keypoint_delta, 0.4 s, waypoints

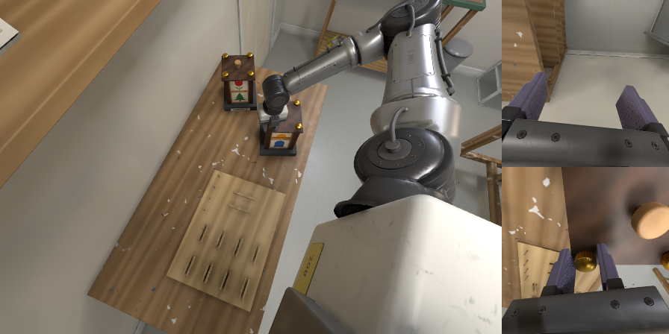R 73 643 426, 0 100 0, 99 0 17, 32. L -346 574 -460, 0 100 0, -46 0 -89, 94. Base. Head -62 68. Camera 861, 0 93 37, 100 0 0

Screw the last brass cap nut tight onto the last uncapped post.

R500500500530500507469500494 L500500500 B500500500
